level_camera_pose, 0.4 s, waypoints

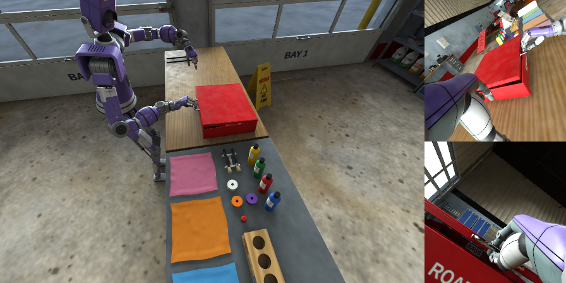R -130 761 963, 81 57 15, 56 -82 11, 0, tips 16 47 122, 23 52 125, 5 49 123, -12 49 122. L -164 672 1335, 7 99 -8, -65 10 76, 53, tips 15 0 125, 15 -94 125, 6 -43 75, -10 -40 66. Base. Camera 1734, -1 76 64, 100 2 0
R467690491581557515556418511000t500500500i500500500m500500500r500500500 L459668584507599492435510576053t500500500i500500500m500500500r500500500 B500500500

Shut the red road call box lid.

R467691491581557515556418510000t502520490i496485493m500496498r500498499
